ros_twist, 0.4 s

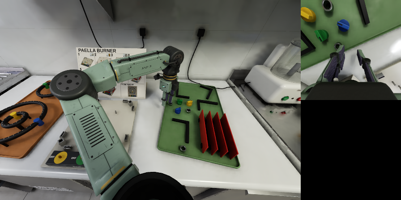R 690 -60 62, -2 1 -100, -81 59 2, 36. Base. Head 3 43. Camera 239 4 487, 73 4 -68, 5 -100 0

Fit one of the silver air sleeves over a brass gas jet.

twist: {linear: {x: 0.052, y: -0.067, z: -0.006}, angular: {x: 0.01, y: 0.00, z: 0.26}}
gripper: {position: 0.036}
cmd_vel: {linear: {x: 0.000, y: 0.000}, angular: {z: 0.000}}
head: {pan: 0.00, tilt: 0.00}
